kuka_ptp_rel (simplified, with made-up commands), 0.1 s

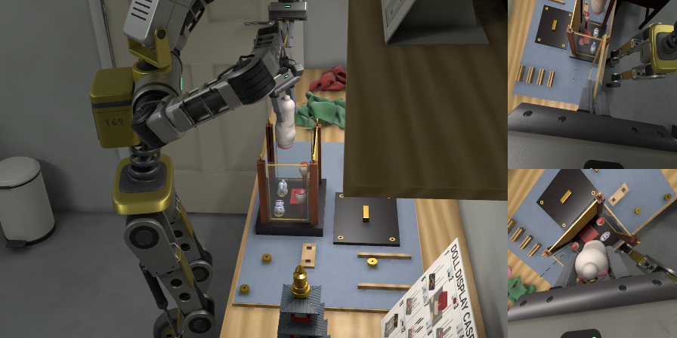R joints 122 25 -101 109 -72 91 -57, 388 -81 341, 15 -14 -98, -68 -74 0, 47. L joints 132 54 -118 86 144 -90 108, 432 228 414, -12 -52 -84, -98 22 1, 3. Torso joints 465. Base. Camera 217 -1663 1186, 4 84 -54, 99 -8 -6

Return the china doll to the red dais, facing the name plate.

R: PTP_REL {A1 -1.86, A2 -0.72, A3 -1.00, A4 0.51, A5 -3.18, A6 -1.71, A7 -2.75}
R: GRIP(42.5)
L: GRIP(0.0)
